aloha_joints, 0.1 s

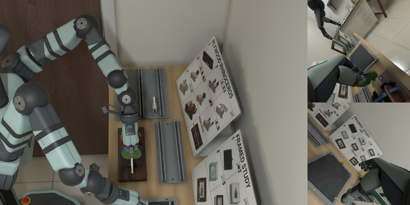R joints 156 -14 -45 126 -45 -4 -12, 454 -308 258, 0 0 -100, 100 0 0, 81, tips 13 -10 103, 18 89 104, 3 90 105, -11 90 102. L joints 120 18 58 100 25 -23 -81, 460 -35 175, 1 3 -100, -6 100 3, 0, tips 13 -29 105, 14 -43 105, 5 -37 58, -8 -35 51. Torso joints 727. Base. Camera 473 -968 1522, 5 65 -76, 100 -7 1
[2.093, 0.313, 1.012, 1.739, 0.435, -0.400, -1.418, 0.00, 0.013, -0.029, 0.105, 0.014, -0.043, 0.105, 0.005, -0.037, 0.058, -0.008, -0.035, 0.051, 2.719, -0.249, -0.781, 2.196, -0.780, -0.062, -0.201, 1.00, 0.013, -0.010, 0.103, 0.018, 0.089, 0.104, 0.003, 0.090, 0.105, -0.011, 0.090, 0.102, 0.727, 0.000, 0.000, 0.000]

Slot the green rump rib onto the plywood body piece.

[2.055, 0.305, 0.988, 1.740, 0.412, -0.361, -1.438, 0.01, 0.014, -0.036, 0.103, 0.014, -0.040, 0.104, 0.005, -0.037, 0.058, -0.008, -0.035, 0.051, 2.719, -0.249, -0.781, 2.196, -0.780, -0.062, -0.201, 1.00, 0.013, -0.010, 0.103, 0.018, 0.089, 0.104, 0.003, 0.090, 0.105, -0.011, 0.090, 0.102, 0.727, 0.000, 0.000, 0.000]
